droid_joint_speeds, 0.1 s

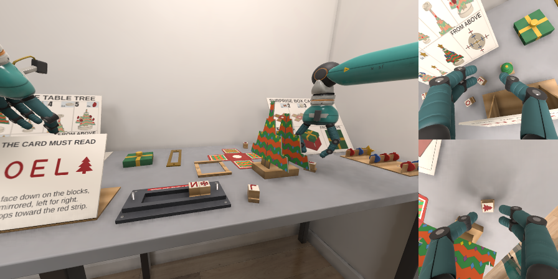R joints 76 79 -47 76 -93 90 -17, 556 -459 72, 1 0 -100, -85 -53 -1, 37, tips 0 -28 145, 12 27 146, -12 27 146. L joints 95 84 -64 110 -116 70 -57, 615 313 170, 59 8 -80, -29 -91 -30, 39, tips 0 29 146, 12 -28 147, -12 -28 146. Torso joints 404. Base. Camera 190 -20 205, 96 -21 -21, -21 -98 0

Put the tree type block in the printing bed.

[-0.02, -0.03, -0.01, -0.03, -0.02, -0.04, -0.02, 0.70, 0.000, 0.010, 0.000, 0.000, 0.000, 0.000, 0.000, 0.000, 0.000, 0.00, 0.00, 0.00, 0.00, 0.00, 0.00, 0.00, 0.69, 0.000, 0.000, 0.000, 0.000, 0.000, 0.000, 0.000, 0.000, 0.000, 0.000, 0.000, 0.000, 0.00]
